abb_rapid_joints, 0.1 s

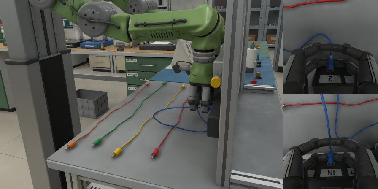R joints -7 24 25 44 142 115 60, 595 -132 84, -1 0 -100, 2 100 0, 0, tips 18 -7 130, 18 4 130, -18 11 129, -18 -12 129. L joints -17 35 13 34 150 98 77, 594 37 37, 0 0 -100, -1 100 0, 0, tips 18 6 128, 18 -3 129, -18 -11 129, -18 12 127. Torso joints 806. Base. Camera 720 -853 395, -38 86 -33, 92 39 -5
T_ROB_R: MoveAbsJ [-7.3,23.7,24.9,44.4,141.8,115.0,60.5], vmax, fine, tool0;
T_ROB_R: g_MoveTo 0.0;
T_ROB_R: Set_thumb [18.2,-7.3,129.6];
T_ROB_R: Set_index [18.4,3.8,130.3];
T_ROB_R: Set_middle [-18.4,10.7,129.2];
T_ROB_R: Set_ring [-18.4,-12.0,128.7];
T_ROB_L: MoveAbsJ [-17.3,34.7,12.7,34.4,150.0,98.4,77.5], vmax, fine, tool0;
T_ROB_L: g_MoveTo 0.0;
T_ROB_L: Set_thumb [18.4,6.5,128.1];
T_ROB_L: Set_index [18.4,-3.2,129.1];
T_ROB_L: Set_middle [-18.4,-10.8,128.9];
T_ROB_L: Set_ring [-18.4,11.9,127.5];
Set_torso [805.6];
Set_base [0.0,0.0,0.0];

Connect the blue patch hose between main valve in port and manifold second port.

T_ROB_R: MoveAbsJ [-7.1,26.2,23.0,43.2,143.3,111.8,61.5], vmax, fine, tool0;
T_ROB_R: g_MoveTo 0.2;
T_ROB_R: Set_thumb [18.2,10.7,116.1];
T_ROB_R: Set_index [18.4,-24.2,105.3];
T_ROB_R: Set_middle [-18.4,-15.9,109.4];
T_ROB_R: Set_ring [-18.4,14.7,110.0];
T_ROB_L: MoveAbsJ [-16.7,40.7,8.4,30.1,151.5,94.1,78.8], vmax, fine, tool0;
T_ROB_L: Set_thumb [18.4,-9.4,116.1];
T_ROB_L: Set_index [18.4,22.3,107.7];
T_ROB_L: Set_middle [-18.4,16.1,109.0];
T_ROB_L: Set_ring [-18.4,-13.8,110.4];
